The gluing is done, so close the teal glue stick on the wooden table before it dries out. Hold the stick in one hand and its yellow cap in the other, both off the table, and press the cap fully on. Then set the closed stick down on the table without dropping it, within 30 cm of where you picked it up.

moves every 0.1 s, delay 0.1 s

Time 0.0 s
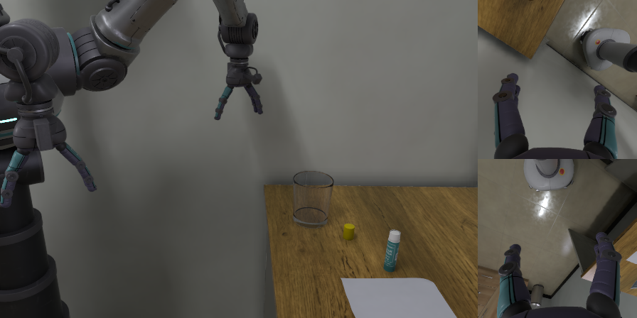C523 R439564376500600500586500551083t500450596i508549597m492549597e390495372 L497570482500600500414500449083t500550596i508451597m492451597e479495440

hold
R501500500501501500500t500504500i500496500m500496500 L501500499t500496500i500504500m500504500
R503501500503502499500t500507500i500493500m500493500 L503500497499499499500t500493500i500507500m500507500
R505503500506505497500t500510500i500491500m500491500 L506501493498498498500t500490500i500510500m500510500
R508505500509508496500t500510500i500490500m500490500 L509501490498497497500t500490500i500510500m500510500
R511506500511510496500t500509500i500489500m500489500 L512502486497495496500t500491500i500511500m500511500
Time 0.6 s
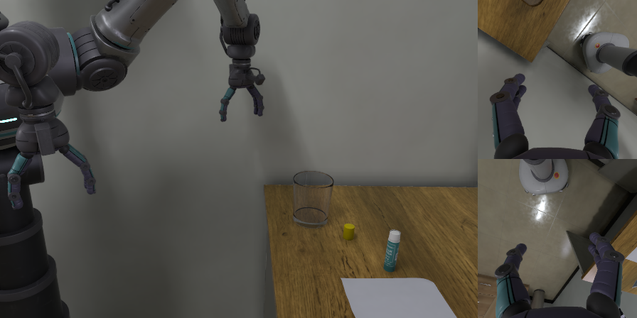C523 R442565376504600509589493544067t500461596i508539597m492539597e390497369 L500570479503600498415501447067t500540596i508461597m492461597e479495439

R513507500512511495500t500507500i500489500m500489500 L516502482496494495500t500493500i500511500m500511500
R513507501513511495500t500506500i500489500m500489500 L518503480496494495500t500494500i500511500m500511500
R512507501513511495500t500505500i500494500m500494500 L519503479496493495500t500495500i500506500m500506500
R512507501513511494500t500506500i500496500m500496500 L520503478495493494500t500494500i500505500m500505500
R512507501513511494500t500507500i500496500m500496500 L520503477495493494500t500493500i500504500m500504500
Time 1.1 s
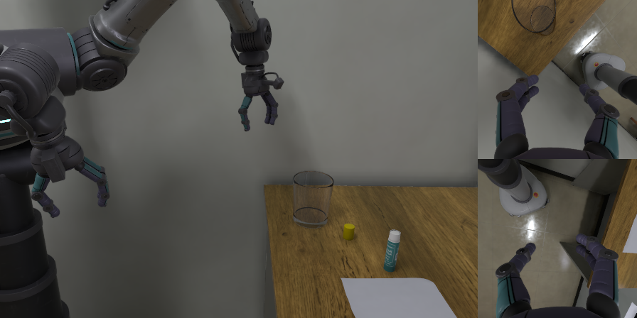C523 R449569377517594530595476521045t500470597i508526597m492526597e391505362 L510572468513599491423504436045t500530596i508474597m492474597e479495436

R513507500513511495500t500501499i500495499m500495499 L520503478495493494500t500499499i500504499m500504499e501504492
R513507500513511495500t500512498i500486497m500486497 L520503478495493494500t500488497i500513497m500513497
R512507501513511494500t500502500i500499500m500499500 L520504478495493494500t500501500i500501500m500501500
R512507501513511494500t500501500 L520503478495493494500t500499501i500497501m500497501
R512507501513511495500i500506501m500506501 L520503478495493494500
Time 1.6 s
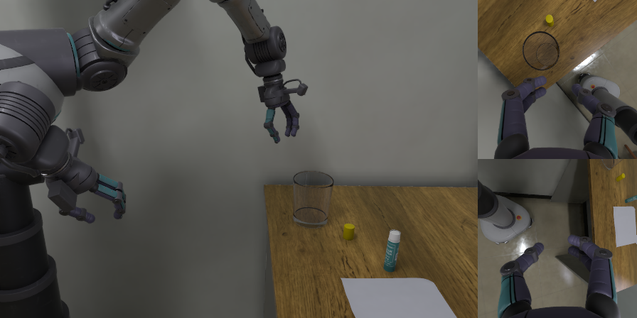C523 R456573378535581547593464493032t500477596i508520597m492520597e391515356 L522574456526595485433506426034t500525596i508480597m492480597e479497433

R512508501513511495500 L520503478496493494500t500499500
R512508501513511495500 L520504478496493494500i500499500m500499500
R513507501512510495500 L520504478495493494500
R513507502512511495500 L520504478495493494500e504507494
R512507502513511494500 L520505478495493494500e504508493
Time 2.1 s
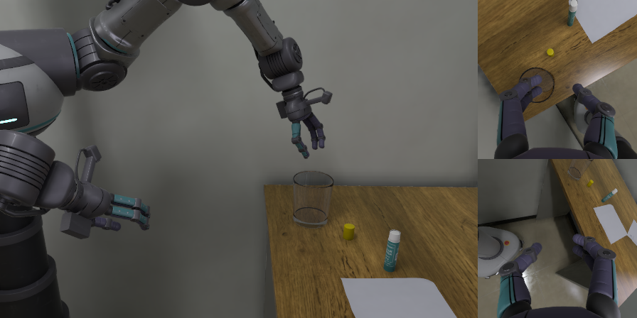C523 R464577379552565556585461465036t500476596i508523597m492523597e390526352 L533576443539590481444506417035t500524596i508477597m492477597e481500430

R512508501513511494500 L520506478495493494500e505509494
R512508502513511495500 L519507479495493494500
R512507502513511495500 L519508479496493494500
R512507502513511494500 L519510479496494494500
R513507501513511494500 L519511479495494494500
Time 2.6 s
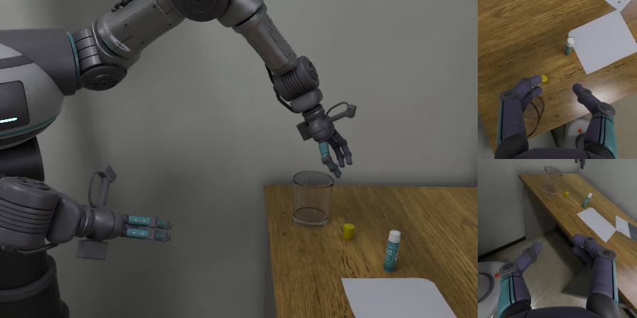C523 R471581380570544557571466439036t500476596i508523597m492523597e389541350 L545580431551583479456505410035t500524596i508477597m492477597e484506428

R513507502513511495500 L518512479495494495500
R513508502513511495500 L518512480496494495500
R512508502513511495500 L517512482496494495500
R512507502512511495500 L514512484497495495500
R513507502512511494500 L511511487497496496500
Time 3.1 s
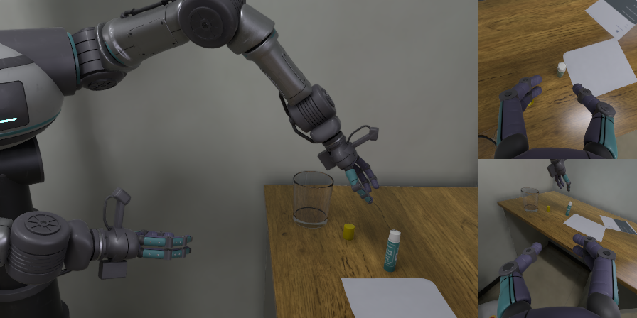C523 R477584380583525550555476420036t500476596i508523597m492523597e389554353 L554587422560577479466501406035t500524596i508477597m492477597e487514426

R513507502513511494500 L508508491498497498500
R512507502513511495500 L505505495499498499500
R512507502512510495500 L503502497499499499500
R511507502512510495500
R509506502510508496500
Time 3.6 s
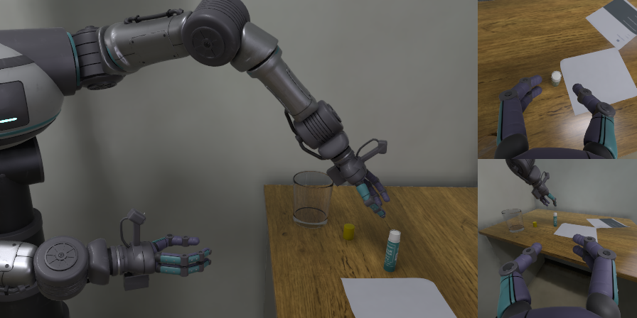C523 R485588381593506535536493407036t500476596i508523597m492523597e391569363 L557590418564574480470500405035t500524596i508477597m492477597e489520423

R506504501506505497500
R503502501503503499500
hold
R500499500
hold
Li500501500m500501500
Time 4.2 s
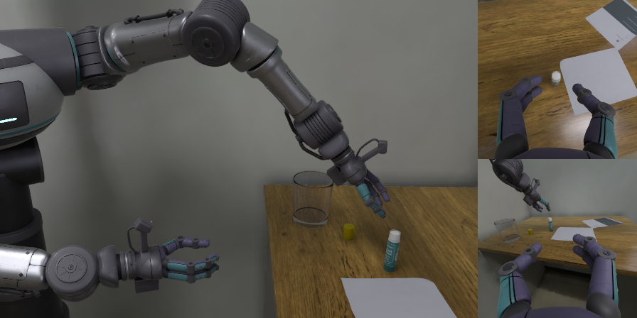C523 R487590381596500529529500404036t500476596i508523597m492523597e392574370 L557590418564574480470500405035t500524596i508477597m492477597e489520423

L501503499t500499500
L504507499t500494499i500505499m500505499
L507514498t500498500i500502500m500502500
L511520496t500497500i500503500m500503500
L511521497t500501500i500499500m500499500
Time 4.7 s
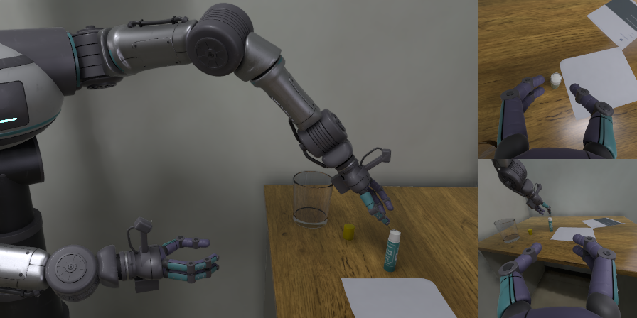C523 R487590381596500529529500404036t500476596i508523597m492523597e392574370 L559595417564574480470500405029t500521596i508480597m492480597e490524424

L508518498i500499500m500499500
L505514499t500501500i500499500m500499500
L504511499
L502507499
hold
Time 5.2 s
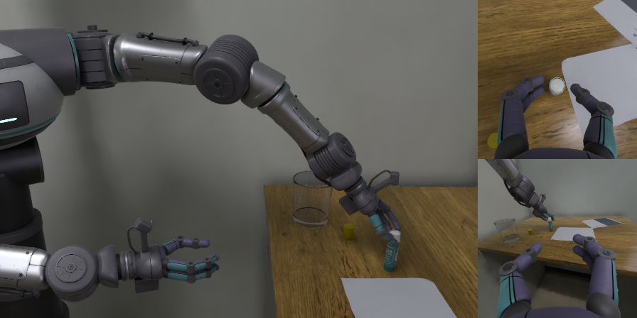C523 R487590381596500529529500404036t500476596i508523597m492523597e392574370 L563603416564574480470500405030t500521596i508479597m492479597e493536427

L500500500
L500500500
hold
Lt500497500i500504500m500504500
Lt500496500i500505500m500505500
Lt500495500i500505500m500505500
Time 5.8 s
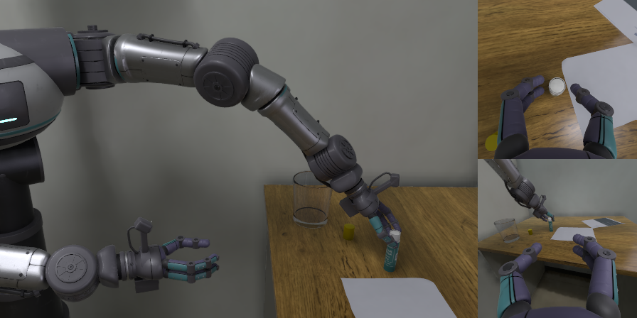C523 R487590381596500529529500404036t500476596i508523597m492523597e392574370 L563604416564574480470500405029t500521596i508480597m492480597e493537427

Lt500496500i500505500m500505500
Lt500496500i500505500m500505500
Lt500496500i500505500m500505500
Lt500496500i500505500m500505500
Lt500499500i500505500m500501500
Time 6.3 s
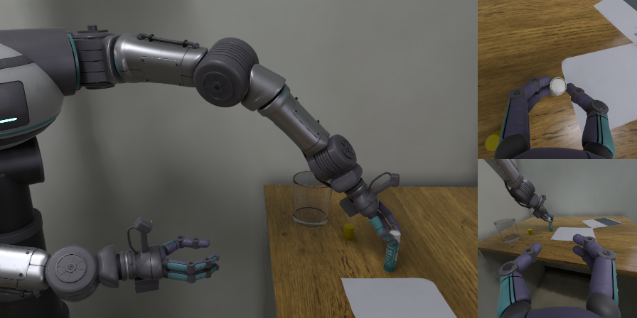C523 R487590381596500529529500404036t500476596i508523597m492523597e392574370 L563604416564574480470500405015t500514596i508488597m492487597e493537427

Li500501500m500501500
Lt500494498i500503498m500504498
Lt500489496i500506497m500508497
Lt500488495i500508497m500509497
L499495500m500509497
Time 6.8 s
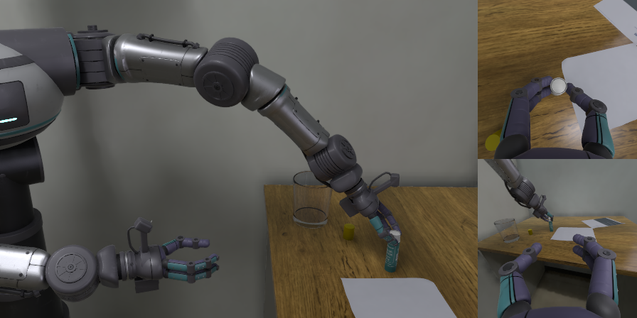C523 R487590381596500529529500404036t500476596i508523597m492523597e392574370 L563604416564574480470500405013t500513596i508490596m492489597e493537427

L499488500i500508497
L491482496500504500500e495477493
L478479490500509500500t500490496e492467489
L467480485500514500500
L460485483500517500500
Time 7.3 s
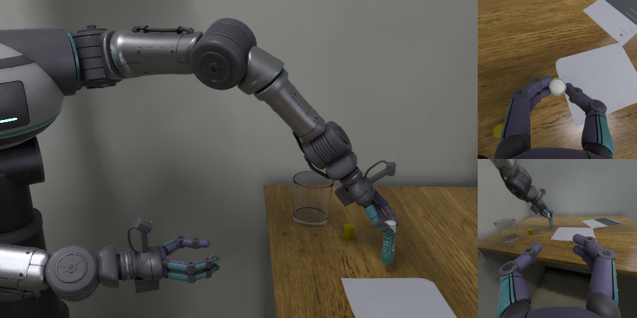C523 R487590381596500529529500404036t500476596i508523597m492523597e392574370 L559597413562574476464499407012t500512595i508490596m492488597e491527424

L457489482501518499500
L456490481501518500500
L455491481500518500500
L455491481500518500500
L456491481500518500500
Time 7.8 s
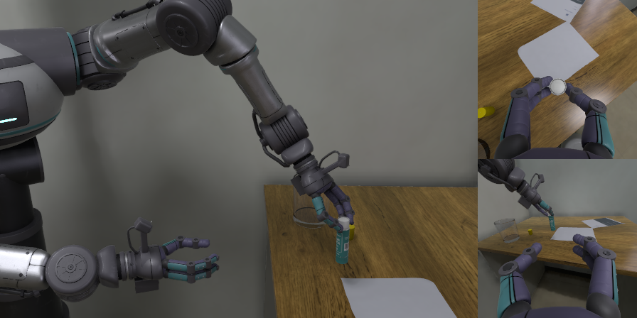C523 R487590381596500529529500404036t500476596i508523597m492523597e392574370 L535590403551574457435500424012t500512596i508490596m492489597e481514414

L456491481500518501500
L456491481500518501500
L456491480500518500500
L456491480500518500500
L456491481500518501500
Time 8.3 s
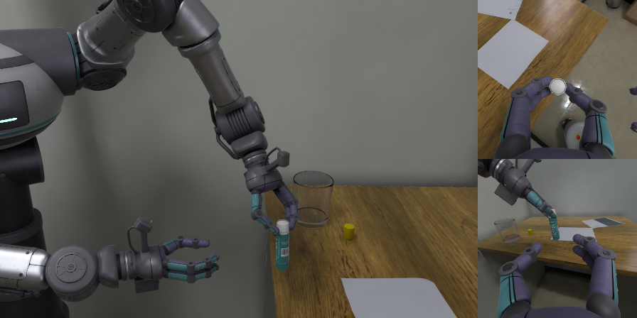C523 R487590381596500529529500404036t500476596i508523597m492523597e392574370 L511585392534574442413500450012t500512596i508490596m492489597e469506407

L460493484500514501500
L465495487500508500500
Rt500501500i500499500m500499500 L473498491500504500500
Rt500508499i500494499m500494499 L481499494
Rt500502500i500498500m500498500 L489500497
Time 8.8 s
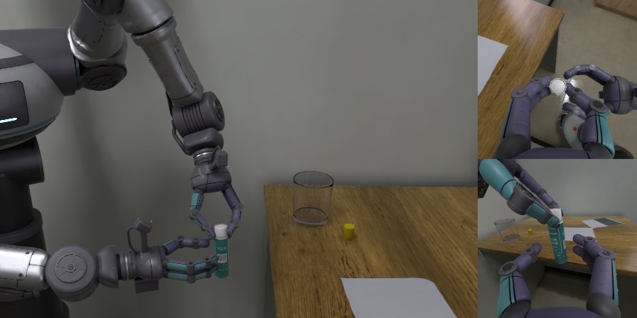C523 R487590381596500529529500404036t500476596i508523597m492523597e392574370 L490582383520574436405500470012t500512595i508490596m492489597e457501403

Rt500505499i500496499m500496499 L496500499
Rt500498500i500501500m500501500
hold
hold
R500499500498500499500
R500498499495500499500
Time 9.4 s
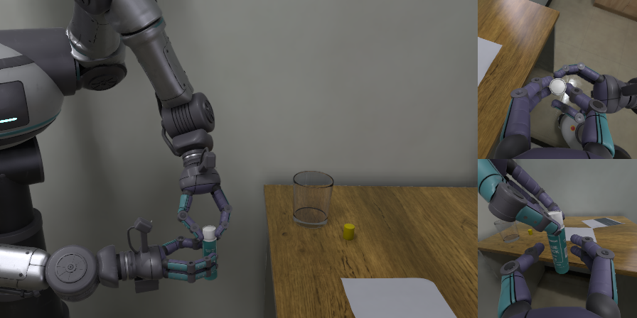C523 R487590381596500529529499404031t500479596i508521596m492521596e392574370 L488582382520574436405500470012t500512595i508490596m492489597e454501402

R500498499494500499500t500503500i500497500m500497500
Rt500504500i500496500m500496500
R500500500i500496500m500496500
Rt500504500i500496500m500496500
Rt500504500i500496500m500496500
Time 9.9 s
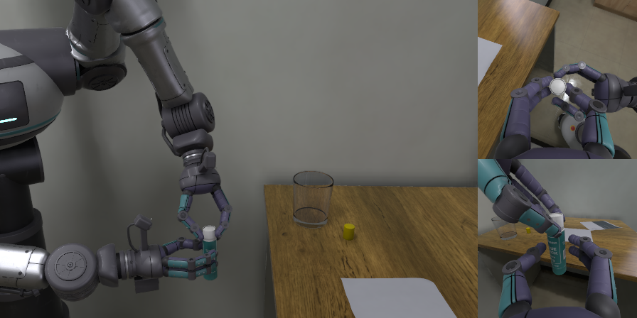C523 R487589381596501529529493404025t500482596i508517596m492517596e392574370 L488582382520574436405500470012t500512596i508490596m492489597e454501403

Rt500504500i500496500m500496500
Rt500504500i500496500m500496500
Rt500502500i500496500m500496500
Rt500501500i500499500m500499500
Rt500513495i500491497m500491497
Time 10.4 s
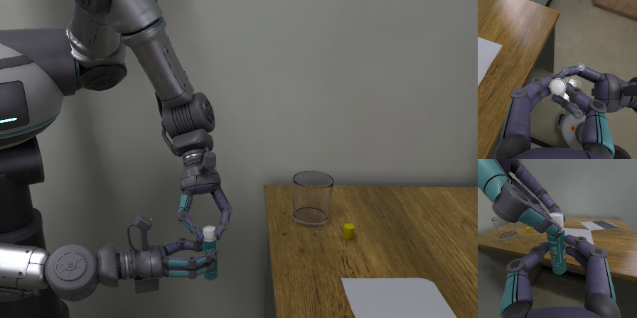C523 R487589381596501529529493404017t500485596i508513597m492513597e392574370 L488582382520574436405500470012t500512595i508490596m492489597e454501403

Rt500523487i500483492m500483492
Rt500527481i500478488m500478488
Rt500526482
Rt500526483i500477488m500477488
hold
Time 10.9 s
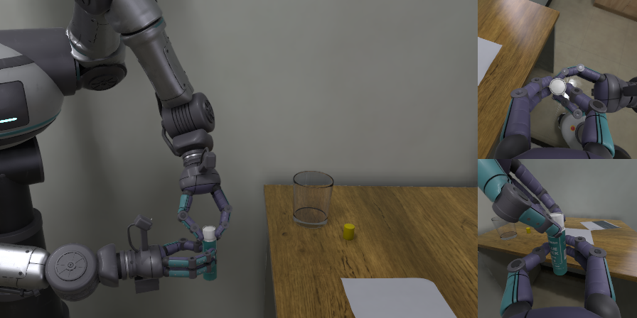C523 R487589381596501529529493404013t500488595i508512596m492512596e392574370 L488582382520574436405500470012t500512596i508490596m492489597e454501402

hold
Lt500493498i500506498m500507498
Lt500498499i500502499m500502499
Lt500501500i500499500m500499500
hold
Li500499500m500499500
Lt500501500i500499500m500499500
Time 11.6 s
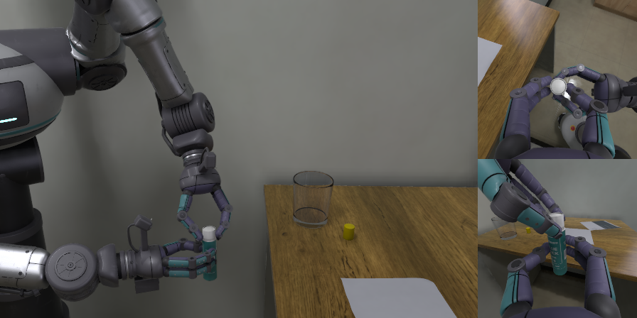C523 R487589381596501529529493404013t500488595i508512596m492512596e392574370 L488582382520574436405500470015t500514596i508488597m492488597e454501403

Lt500503500i500497500m500497500
Lt500503500i500497500m500497500
Li500496500m500497500
hold
L500498500t500501500i500497500m500498500
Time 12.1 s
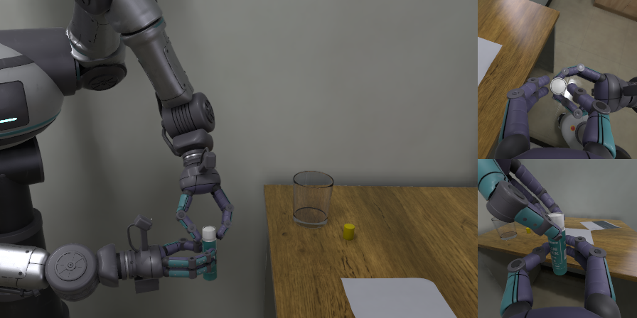C523 R487589381596501529529493404013t500488595i508512596m492512596e392574370 L488582382520574436405500470021t500517596i508485597m492484597e454501403

L500492500t500504500i500495500m500495500
L500485501500499500500t500506500i500493500m500493500
L503481504500497500500e491486510
L509481508501495501500e495486512
L515488514502492503500
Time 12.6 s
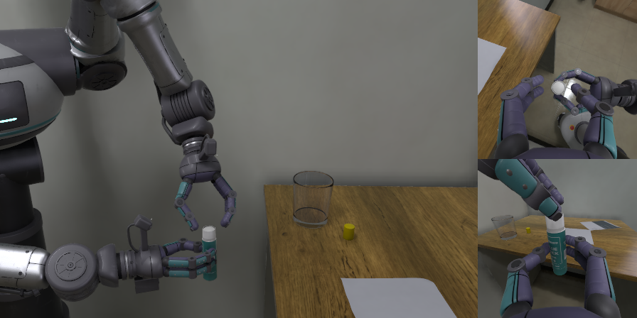C523 R487589381596501529529493404013t500488595i508512596m492512596e392574370 L488576383521574437405500468033t500522596i508478597m492478597e452496405

L521497518502488503500t500501500
L525503522503485504500
L527507524503484504500
L528510525503484504500
L528511525504484504500
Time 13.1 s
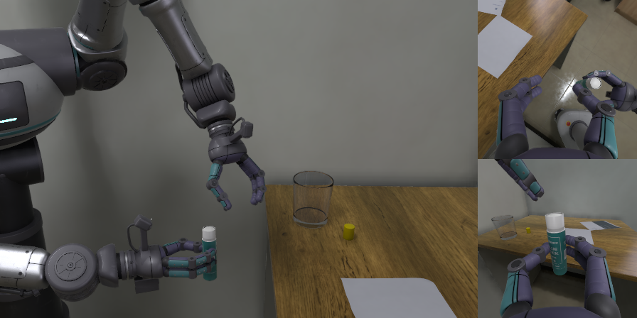C523 R487589381596501529529493404013t500488595i508512596m492512596e392574370 L502576395531579447417495444035t500524596i508477597m492477597e461495412

L528512525504483504500
L528512525503483504500
L528512525503483505500
L528512525503483505500
L528512525504484504500
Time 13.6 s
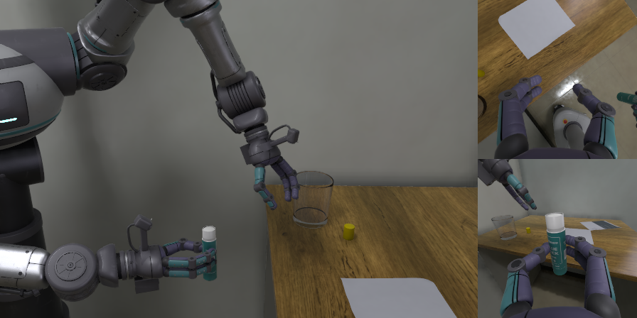C523 R487589381596501529529493404013t500488595i508512596m492512596e392574370 L516582408537585462437493423035t500524596i508477597m492477597e471499416

L528512524504484504500
Rt500525484 L528512524503483504500
L528512525503483504500e518515512
L528511524503483504500e514520502
L528512524503483504500
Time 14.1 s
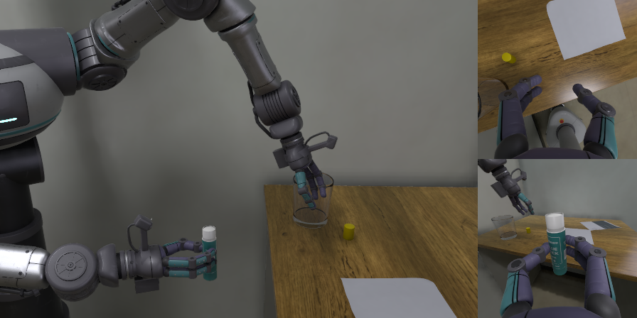C523 R487589381596501529529493404013t500488595i508512596m492512596e392574370 L531589422539590480465495407036t500524596i508477597m492477597e482505425

L528513524503483504500
L528515524503484504500
L525521522503486504500
L521526518502489503500
L513522512501494501500
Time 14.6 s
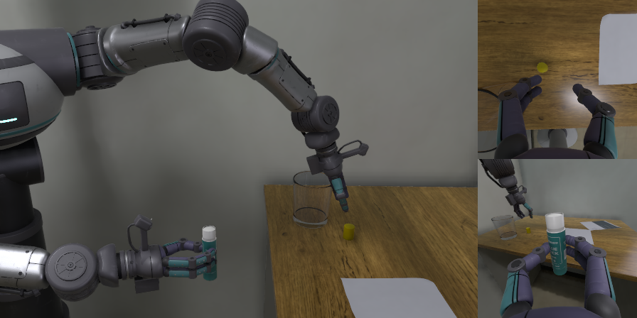C523 R487589381596501529529493404013t500488595i508512596m492512596e392574370 L546598435535594497494499400036t500524596i508477597m492477597e489524422

L506515506500498500500
L502507502
L501502500
hold
hold
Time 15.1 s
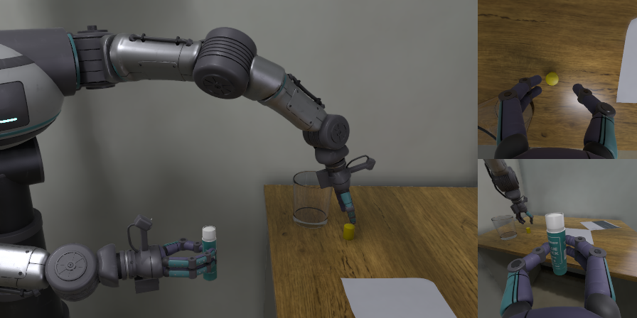C523 R487589381596501529529493404013t500488595i508512596m492512596e392574370 L550605439534594500499500400036t500524596i508477597m492477597e492533425

L501505502t500498500i500502500m500502500
L502511504
L502516504t500493499i500505499m500506499
L501518503t500498500i500502500m500502500
L500516501t500495499i500504499m500504499
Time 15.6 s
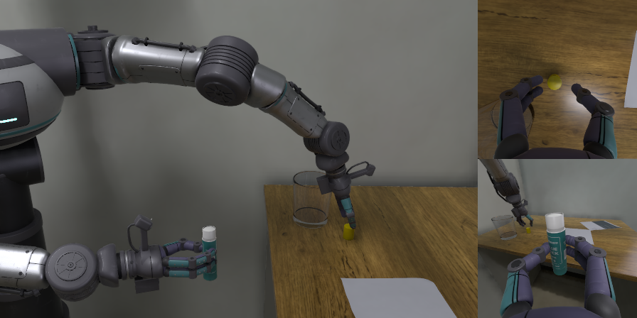C523 R487589381596501529529493404013t500488595i508512596m492512596e392574370 L551610440534594500499500400030t500521596i508479596m492479597e493538427

L500512500t500501500i500500501m500499500
L500506501
hold
hold
hold
